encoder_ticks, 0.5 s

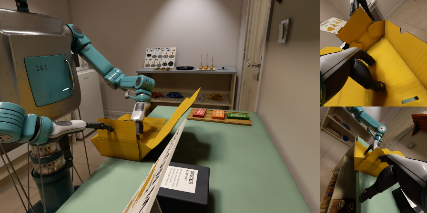R joints 10 43 -11 109 85 -59 -51, 429 -209 867, 15 30 -94, 42 84 33, 96, tips 15 -10 123, 25 136 105, 4 141 112. L joints 45 11 -43 75 59 -70 -47, 499 18 807, 1 -1 -100, -16 99 -1, 70, tips 14 -3 124, 21 -88 126, 4 -88 125. Torso joints 313. Base. Camera 787 -606 1162, -28 90 -32, 96 29 -3
2166,2542,1920,3286,3014,1377,1470,96,15,-10,123,25,136,105,4,141,112,2559,2178,1555,2899,2721,1251,1516,70,14,-3,124,21,-88,126,4,-88,125,313,0,0,2048

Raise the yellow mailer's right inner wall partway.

2549,2489,1712,3242,2942,1103,1641,66,15,4,125,21,81,125,4,85,125,2554,2175,1550,2883,2717,1257,1508,68,15,-6,124,21,-88,125,4,-89,126,313,0,0,2048
